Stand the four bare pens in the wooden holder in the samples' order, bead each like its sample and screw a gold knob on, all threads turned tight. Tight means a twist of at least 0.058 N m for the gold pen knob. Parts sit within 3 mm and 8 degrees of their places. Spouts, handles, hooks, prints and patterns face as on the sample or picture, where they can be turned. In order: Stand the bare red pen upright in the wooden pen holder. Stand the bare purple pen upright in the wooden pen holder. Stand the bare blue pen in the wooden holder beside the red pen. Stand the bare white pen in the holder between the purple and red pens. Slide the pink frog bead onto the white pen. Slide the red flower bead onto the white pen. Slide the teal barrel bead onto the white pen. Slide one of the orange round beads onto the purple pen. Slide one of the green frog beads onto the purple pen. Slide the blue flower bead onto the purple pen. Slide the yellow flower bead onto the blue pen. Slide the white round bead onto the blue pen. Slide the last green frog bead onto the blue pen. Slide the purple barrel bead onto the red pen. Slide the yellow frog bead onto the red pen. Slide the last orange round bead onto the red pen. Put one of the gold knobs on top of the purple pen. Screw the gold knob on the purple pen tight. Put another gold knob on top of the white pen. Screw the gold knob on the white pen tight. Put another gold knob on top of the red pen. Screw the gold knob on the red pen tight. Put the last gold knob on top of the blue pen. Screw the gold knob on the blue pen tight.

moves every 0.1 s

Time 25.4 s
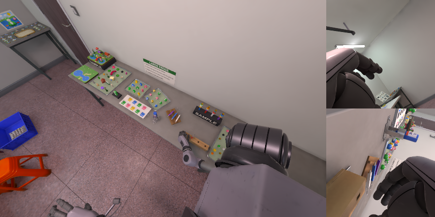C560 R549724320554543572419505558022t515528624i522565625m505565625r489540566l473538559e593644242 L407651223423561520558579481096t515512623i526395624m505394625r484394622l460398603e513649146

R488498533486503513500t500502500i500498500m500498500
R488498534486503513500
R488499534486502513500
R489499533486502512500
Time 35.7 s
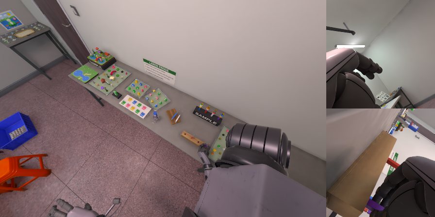C560 R588729295555511583417501556010t515533625i521559626m505558626r488543556l472540551e597642241 L407651223423561520558579481096t515512623i526395624m505394625r484394622l460398603e513649146

Rt500499500i500501500m500501500
Rt500497500i500503500m500503500
Rt500494500i501507500m500506500r500499503l500499502
Ri501507500m500507500r500499505l500499504
Rr500499505l500499504
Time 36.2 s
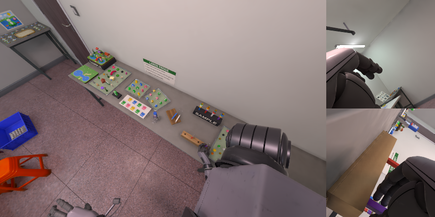C560 R588729295555511583417501556022t514528625i522565626m505565626r488542560l473539554e597642241 L407651223423561520558579481096t515512623i526395624m505394625r484394622l460398603e513649146

Rr500499505l500499505
Rr500499505l500499504
Rr500498504l500499504
hold
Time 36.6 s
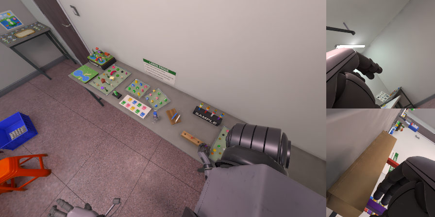C560 R588729296555511583417501556024t514527625i522566626m505566626r489540565l473538559e597642241 L407651223423561520558579481096t515512623i526395624m505394625r484394622l460398603e513649146

hold
R499493497499500501500
R496483494497501502500
R493470491494501504500
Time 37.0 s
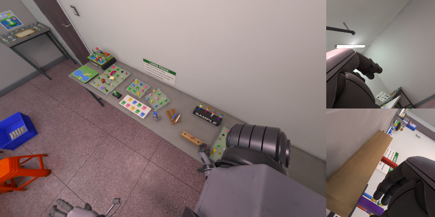C560 R587724294556515581417501556024t514527625i522566626m505566626r489540566l473538559e600639238 L407651223423561520558579481096t515512623i526395624m505394625r484394622l460398603e513649146

R489459490492500506500t501502500i500498500m500498500
R486452494489500509500t501505499i500496499m500497499
R483450502486501510500t500502500i500498500m500498500
R478456515485501511500
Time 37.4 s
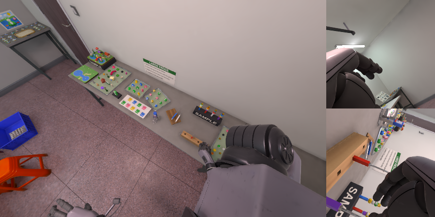C560 R581706293554536576418501558019t515530624i522564626m505564625r489540566l473538559e614621226 L407651223423561520558579481096t515512623i526395624m505394625r484394622l460398603e513649146

R474465527486500512500t500499500
R472479538486500512500
R472490544486500512500
R472499548485500512500
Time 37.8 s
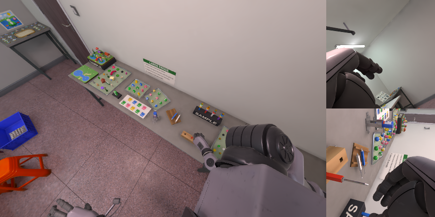C560 R569699308546560565419499558019t515530624i522564626m505564626r489540566l473538559e620617231 L407651223423561520558579481096t515512623i526395624m505394625r484394622l460398603e513649146

R474505547485501511500
R474509549485501511500
R475512549485501511500
R477514549485501511500
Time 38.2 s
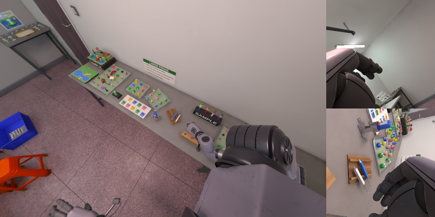C560 R559704328535580549419499559019t515530624i522564626m505564626r489540566l473538559e621625250 L407651223423561520558579481096t515512623i526395624m505394625r484394622l460398603e513649146

R477516548485502511500
R477517547485502511500
R477518547484501511500
R478519546485501511500
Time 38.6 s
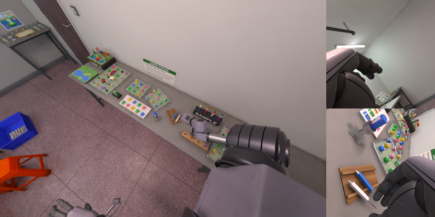C560 R549712347521593529420500560019t515530624i522564626m505564626r489540566l473538559e618631273 L407651223423561520558579481096t515512623i526395624m505394625r484394622l460398603e513649146

R477521547484502512500
R478522544484502511500
R478522544485501511500
R480524540486501511500
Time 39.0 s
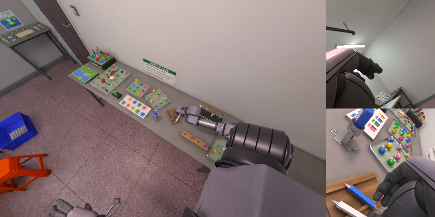C560 R539722365506600508421500561019t515530624i522564626m505564626r489540566l473538559e606636291 L407651223423561520558579481096t515512623i526395624m505394625r484394622l460398603e513649146

R481526535486501510500
R486522524489501508500
R491515514493501505500
R497509505
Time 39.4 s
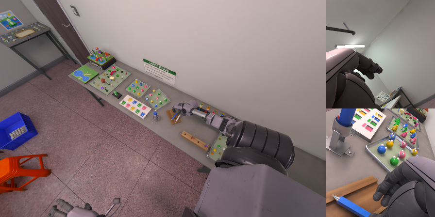C560 R534730374496600494422501562019t515530624i522564626m505564626r489540566l473538559e592640303 L407651223423561520558579481096t515512623i526395624m505394625r484394622l460398603e513650146

R499504501499500501500
hold
hold
R500499501500502500500
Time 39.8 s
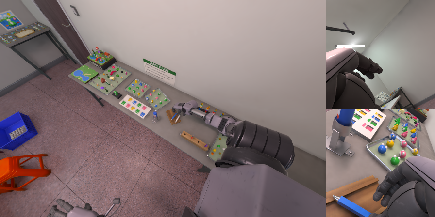C560 R534730374495600494422500562019t515530624i522564626m505564626r489540566l473538559e591640303 L407651223423561520558579481096t515512623i526395624m505394625r484394622l460398603e513649146

R501500502500504500500
R503501503500508500500
R504502503500512500500
R504504503500515500500
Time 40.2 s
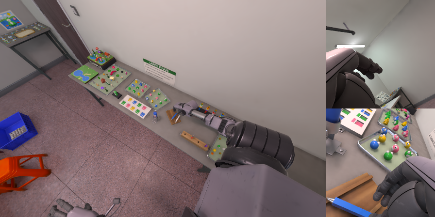C560 R535730376494600494431500572019t515530624i522564626m505564626r489540566l473538559e590641302 L407651223423561520558579481096t515512623i526395624m505394625r484394622l460398603e513649146

R503505503500516500500
R502505503500516500500
R502504503500515501500
R502503502500511501500
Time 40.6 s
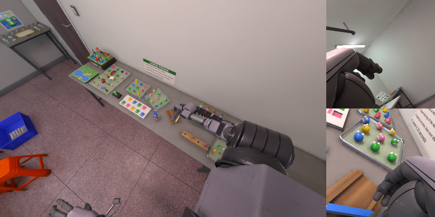C560 R536732377492600495449500586019t515530624i522564626m505564626r489540566l473538559e588644298 L407651223423561520558579481096t515512623i526395624m505394625r484394622l460398603e513650146

R501502501500507500500
hold
hold
hold
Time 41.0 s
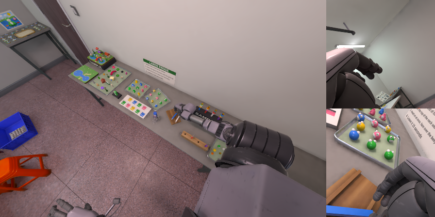C560 R536733377492600496452500588019t515530624i522564626m505564626r489540566l473538559e587644297 L407651223423561520558579481096t515512623i526395624m505394625r484394622l460398603e513649146

R500501500501498500500
R499501499501495500500
R498501498500491500500
R497501497500487500500
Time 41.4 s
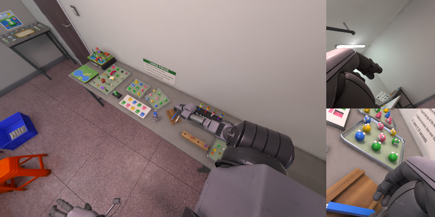C560 R535733377493600496444500583019t515530624i522564626m505564626r489540566l473538559e587644298 L407651223423561520558579481096t515512623i526395624m505394625r484394622l460398603e513649146

R497501497500484500500
R496502496500484499500
R496504496500485499500
R497508496500487500500
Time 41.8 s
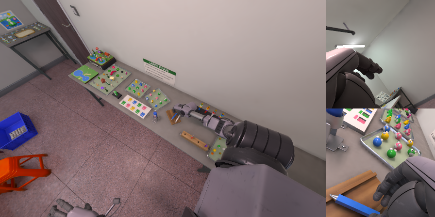C560 R534735375495600495427500569019t515530624i522564626m505564626r489540566l473538559e587642301 L407651223423561520558579481096t515512623i526395624m505394625r484394622l460398603e513649146

R498511497500490500500
R498512498500494500500
R498511498
R500508499500499500500
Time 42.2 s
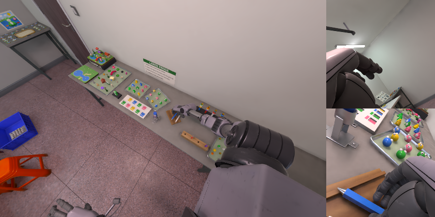C560 R533739374495600494422500563019t515530624i522564626m505564626r489540566l473538559e583643303 L407651223423561520558579481096t515512623i526395624m505394625r484394622l460398603e513649146

R500504500
Rt500501500i500497499m500498499
Rt499504500i499493499m500494499
Rm500495500
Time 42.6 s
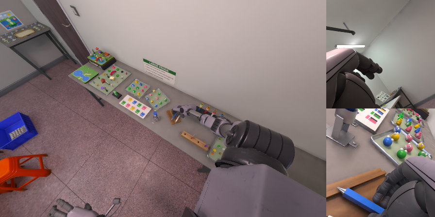C560 R533739374495600494422500563016t516529624i522560625m505561625r489540566l473538559e582643304 L407651223423561520558579481096t515512623i526395624m505394625r484394622l460398603e513649146

Rt499505500m500496500
Rt499506500i500496500m500501500
Rt499507500
Rt499508499i500496500
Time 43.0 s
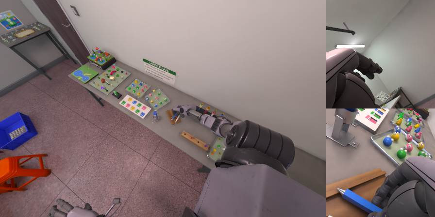C560 R533739374495600494422500563013t516530626i521555625m505561625r489540566l473538559e582643304 L407651223423561520558579481096t515512623i526395624m505394625r484394622l460398603e513649146

Rt499509499i500496500
Rt499506499i500499500m500499500
Rt500510497i500497499m500497499l500500499
Rt501515495i500494497m500494498r500500497l500500497
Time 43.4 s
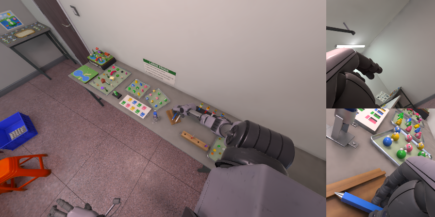C560 R533739374495600494422500563009t515533625i521555626m505561625r489540566l473538559e582643304 L407651223423561520558579481096t515512623i526395624m505394625r484394622l460398603e513649146

Rt502518494i499492496m500493497
Rt503516495i499491496r500500497
Ri499490496r500500497l500500498
Rl500500498
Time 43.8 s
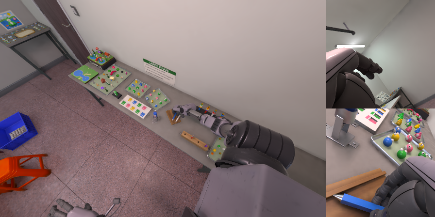C560 R533739374495600494422500563007t514535625i521555625m505560625r489540561l473538556e582643304 L407651223423561520558579481096t515512623i526395624m505394625r484394622l460398603e513650146

Rr500500497l500500498
Rm500494497r500501497l500501498
R501502498
R502499496t504515495r500501498l500501498
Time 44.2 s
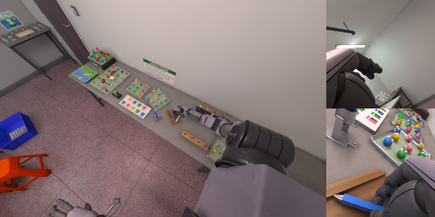C560 R533739374495600494422500563007t514535625i521555625m505559625r488541558l473539553e582643304 L407651223423561520558579481096t515512623i526395624m505394625r484394622l460398603e513650146

R504495492502500499500
R505490486505500496500
R505486480508500494500m500496499r500501499l500501498
R505485476512500492500
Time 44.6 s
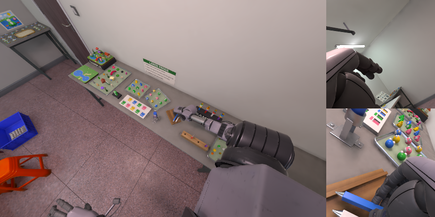C560 R535735368502600502422500562007t516535625i521556625m505558624r488542557l472540551e590643297 L407651223423561520558579481096t515512623i526395624m505394625r484394622l460398603e513650146

R505485475515499490500
R505487475516499489500i499489496r500501499
R505488476516499489500
R505488477516499489500
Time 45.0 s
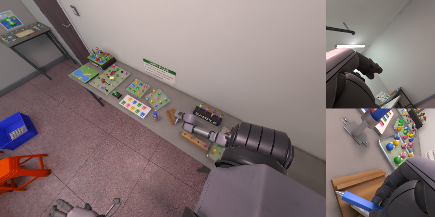C560 R538729359517595524421499561007t516535625i521556625m505558625r488543556l472540551e596645282 L407651223423561520558579481096t515512623i526395624m505394625r484394622l460398603e513649146

R505488477516499489500
R504489477516499489500
R505490476516499489500
R505490476516499489500
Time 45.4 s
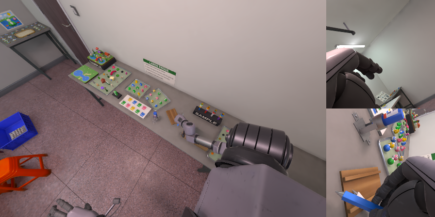C560 R540724350531584545420498560007t516535625i521556625m505558625r488543556l472540551e598646269 L407651223423561520558579481096t515512623i526395624m505394625r484394622l460398603e513650146

R506490476516499488500
R506491476516500488500
R506491476516499489500
R506492477516499489500
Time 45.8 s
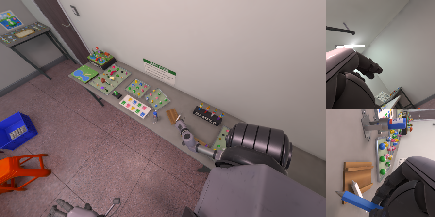C560 R543719340543565563419498559007t516535625i521556625m505558625r488543556l472540551e598645257 L407651223423561520558579481096t515512623i526395624m505394625r484394622l460398603e513650147

R507493477516499488500
R506494477516499489500
R507494477516499489500
R507495477515499488500
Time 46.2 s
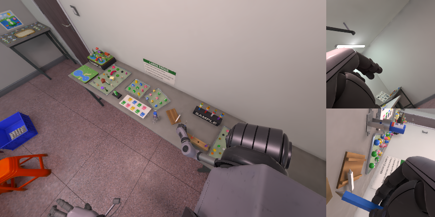C560 R546715331552541575418498557007t516535625i521556625m505558625r488543556l472540551e596645249 L407651223423561520558579481096t515512623i526395624m505394625r484394622l460398603e513649146

R507497477515499488500
R507500478515499489500
R506503480514499490500
R504504484511500492500
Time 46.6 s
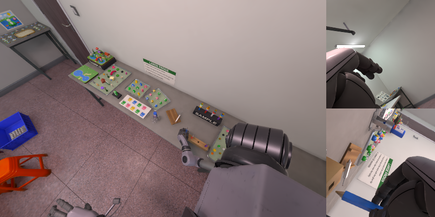C560 R549715322555516582417499556007t516535625i521556625m505558625r488543556l472540551e592646245 L407651223423561520558579481096t515512623i526395624m505394625r484394622l460398603e513649146

R502504491507500495500
R502503496
hold
hold
hold
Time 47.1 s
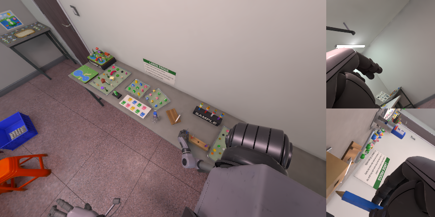C560 R549715320555511583417499556007t516535625i521556625m505558625r488543556l472540551e589647245 L407651223423561520558579481096t515512623i526395624m505394625r484394622l460398603e513649146

R499501500500500502500
R498503500500500504500i499488495
R497506500499500506500
R498510501499500506500
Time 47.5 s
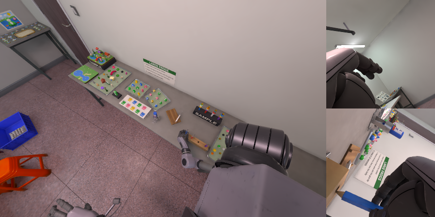C560 R549717320555515582417495556007t516535625i521555625m505558625r488543556l472540551e589647245 L407651223423561520558579481096t515512623i526395624m505394625r484394622l460398603e513649146

R499514501499500504500
R500516500499500502500
R500517500
R501518500500500501500
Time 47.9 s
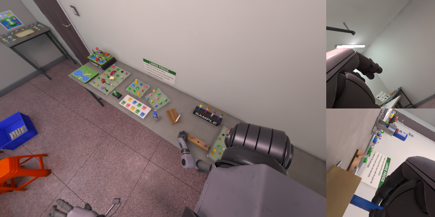C560 R549724321554517582417493556006t516535625i521555625m505557624r488543556l472540551e585649248 L407651223423561520558579481096t515512623i526395624m505394625r484394622l460398603e513649146

R500514500
R500509500
hold
hold
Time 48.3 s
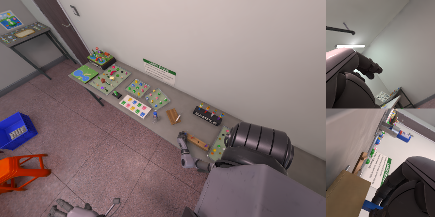C560 R549727321554517583417492556006t516535625i521555625m505557624r488543556l472540551e582651251 L407651223423561520558579481096t515512623i526395624m505394625r484394622l460398603e513649146

hold
Rt501507498i499494498m500499500
Rt499500500i500499500m500499500
Rt500499500i500501500m500501500
hold
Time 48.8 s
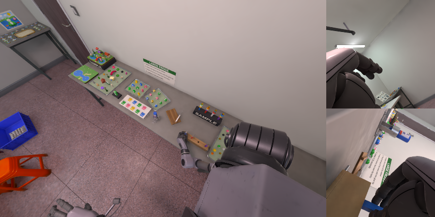C560 R549727321554517582417492556009t516533625i521556626m505558625r488543556l472540551e582651251 L407651223423561520558579481096t515512623i526395624m505394625r484394622l460398603e513649146

Rt501500500i500501500m500502500
Rt500499500i500501500m500502500
Rt500496500i501505500m500505500
Rt499494499i501509499m500507500r500498505l500499504
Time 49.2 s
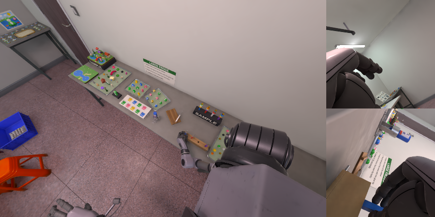C560 R549727321554517582417492556013t516531625i521558626m505561625r488543556l472540551e582651251 L407651223423561520558579481096t515512623i526395624m505394625r484394622l460398603e513649146

Rt499496500i501508500r500497506l500499505
Rm500502500r500498508l500499505
Rl500499505
Rr500500504
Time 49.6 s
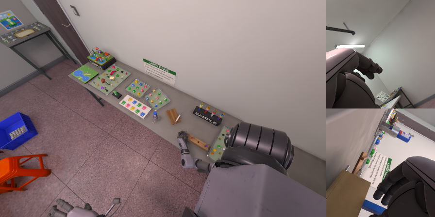C560 R549727321554517582417492556024t515527625i522566625m505566625r489540564l473538557e582651251 L407651223423561520558579481096t515512623i526395624m505394625r484394622l460398603e513649146

Rl500499503
Rm500500501
hold
Rt500500499
hold
R499499498
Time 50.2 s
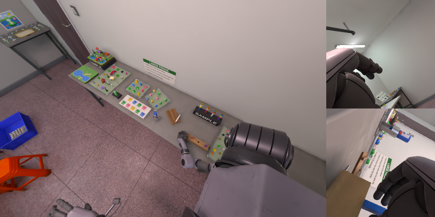C560 R549727321554517582417492556023t515528624i522566625m505566626r489540566l473537560e582651251 L407651223423561520558579481096t515512623i526395624m505394625r484394622l460398603e513649146

R496497496
R492493492497500501500
R487489490494500503500
R484487493490500506500
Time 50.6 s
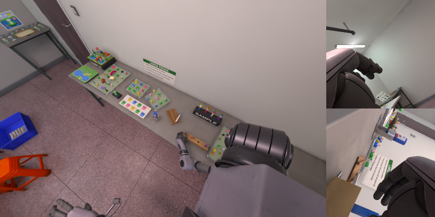C560 R545724317554523581418493556024t515527624i522566625m505566626r489540566l473537560e583649246 L407651223423561520558579481096t515512623i526395624m505394625r484394622l460398603e513649146

R483486502487499508500
R486487512485499509500
R490490519484499510500
R494495524484499510500
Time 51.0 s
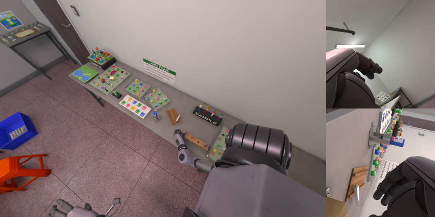C560 R539721322548547574418494557024t515527624i522566625m505566626r489540566l473537560e589646243 L407651223423561520558579481096t515512623i526395624m505394625r484394622l460398603e513649146

R496497527484499510500
R499499528484499510500
R500500528484499510500
R502501528483499510500t500502500i500498500m500498500
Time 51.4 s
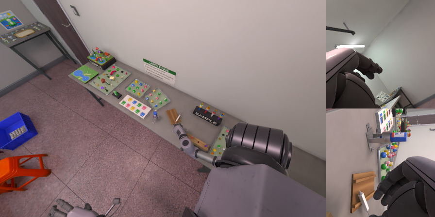C560 R538721334538570560418496557024t515527624i522566625m505566626r489540566l473537560e595646251 L407651223423561520558579481096t515512623i526395624m505394625r484394622l460398603e513649146

R502501528483499510500t500504499i500497499m500497499
R503502528484499510500t500500501i500498500m500499500
R504503528484499510500t500501500i500499500m500499500
R504503528484500510500t500505499i500497500m500497499r500500499l500500499
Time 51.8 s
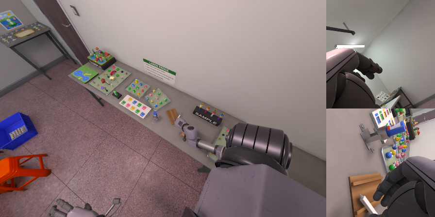C560 R539723345526587542417497556019t515529624i522564625m505563625r489540566l473537560e601644263 L407651223423561520558579481096t515512623i526395624m505394625r484394622l460398603e513649146

R504503529483500510500t500502500i500499500m500499500r500500501l500501500
R504504528483499509500t500499500i500501500m500501500l500500501
R504505528483499509500r500500501l500500501
R504506527483500510500
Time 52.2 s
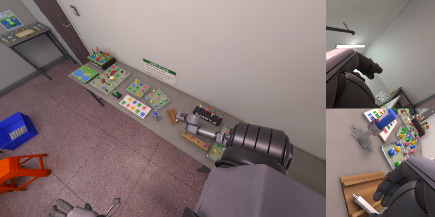C560 R541725356512597520417499555019t515530624i522564625m505563625r489540566l473538560e604641280 L407651223423561520558579481096t515512623i526395624m505394625r484394622l460398603e513649146

R504506527483500510500
R504508526483500509500
R503509525484499509500
R501508520487499508500
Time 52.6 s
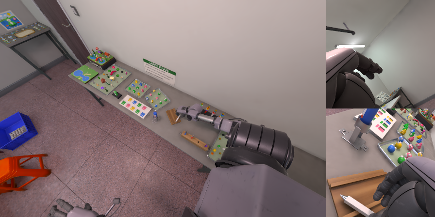C560 R542729366499600498416500554020t515529624i522564625m505564625r489540566l473538560e602636297 L407651223423561520558579481096t515512623i526395624m505394625r484394622l460398603e513649146

R500506514490500506500
R499504507494500504500
hold
R501500499499500500500
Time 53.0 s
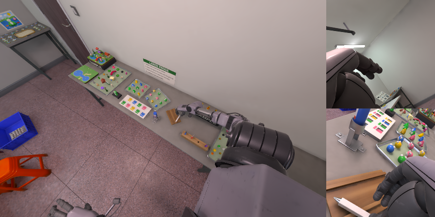C560 R541730369494599491416500554020t515529624i522564625m505564625r489540566l473538560e599635304 L407651223423561520558579481096t515512623i526395624m505394625r484394622l460398603e513649146

R501500499
hold
R499502500
R499505499
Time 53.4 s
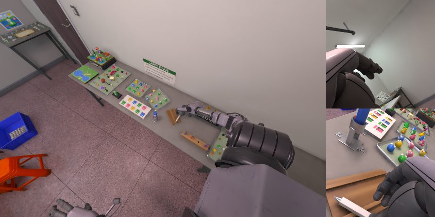C560 R541730368495599491416500554020t515529624i522564625m505564625r489540566l473538560e599635304 L407651223423561520558579481096t515512623i526395624m505394625r484394622l460398603e513649146

R499510499500501500500
R500515500
R499517500501501500500
R499517499
